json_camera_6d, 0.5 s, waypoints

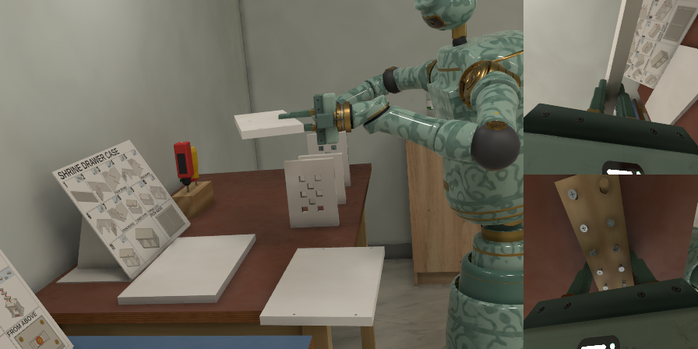R 239 -15 2219, 11 97 22, 97 -6 -24, 60. L 52 -120 1439, -98 7 17, 10 98 19, 17. Base. Camera 1297, -11 -97 -21
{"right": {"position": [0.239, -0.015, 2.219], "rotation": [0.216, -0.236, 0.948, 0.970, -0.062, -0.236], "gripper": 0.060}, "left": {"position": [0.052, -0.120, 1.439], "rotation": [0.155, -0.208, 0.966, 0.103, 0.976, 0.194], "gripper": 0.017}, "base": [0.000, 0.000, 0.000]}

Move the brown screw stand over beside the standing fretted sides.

{"right": {"position": [0.240, -0.016, 2.219], "rotation": [0.216, -0.235, 0.948, 0.970, -0.062, -0.236], "gripper": 0.084}, "left": {"position": [0.053, -0.122, 1.439], "rotation": [0.154, -0.211, 0.965, 0.092, 0.976, 0.199], "gripper": 0.000}, "base": [0.000, 0.000, 0.000]}
